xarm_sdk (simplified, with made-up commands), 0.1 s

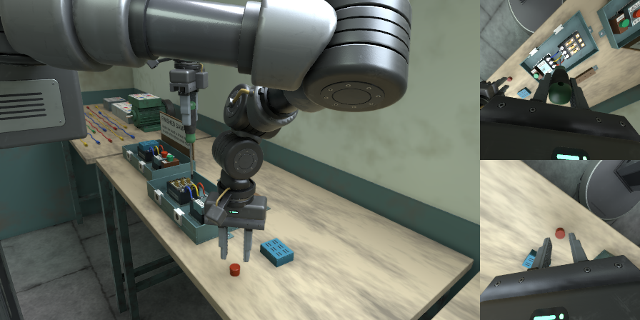R 350 -292 870, 0 0 -100, -76 65 0, 34. L 387 -6 1074, 0 1 -100, 72 69 0, 34. Camera 73 -736 1272, 50 78 -36, 85 -53 2
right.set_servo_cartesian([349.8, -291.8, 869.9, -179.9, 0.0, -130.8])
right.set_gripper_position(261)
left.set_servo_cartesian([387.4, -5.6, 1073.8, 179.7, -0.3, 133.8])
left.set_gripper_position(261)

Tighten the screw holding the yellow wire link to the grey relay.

right.set_servo_cartesian([349.5, -291.7, 869.6, -179.9, 0.0, -130.8])
left.set_servo_cartesian([388.8, -23.3, 1073.6, 180.0, 0.4, 164.8])
left.set_gripper_position(4)
